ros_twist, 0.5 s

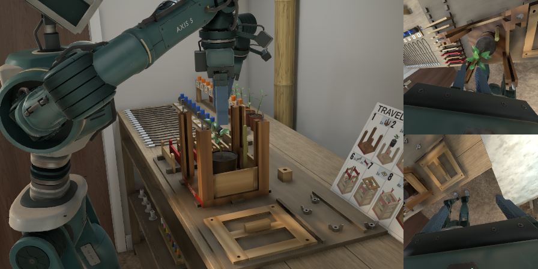R 423 -300 396, -1 0 -100, 0 -100 0, 110. L 471 147 317, -19 29 -94, -21 -95 -25, 22. Base. Camera 375 -1131 638, 1 94 -33, 100 -3 -4

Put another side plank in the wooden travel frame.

right_twist: {linear: {x: 0.000, y: 0.000, z: 0.000}, angular: {x: 0.00, y: 0.00, z: 0.00}}
right_gripper: {position: 0.110}
left_twist: {linear: {x: -0.003, y: 0.172, z: -0.068}, angular: {x: -0.14, y: 0.06, z: -0.64}}
left_gripper: {position: 0.022}
cmd_vel: {linear: {x: 0.000, y: 0.000}, angular: {z: 0.000}}
